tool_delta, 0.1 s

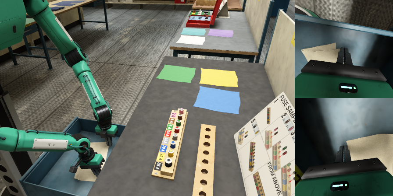R -251 879 695, 30 95 -8, -92 31 25, 4. L -235 881 914, 6 100 -2, 96 -6 -28, 3. Base. Camera 1555, -1 54 84, 100 3 0

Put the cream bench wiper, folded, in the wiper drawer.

R501500501500500500503 L505497503500500500503 B500500500
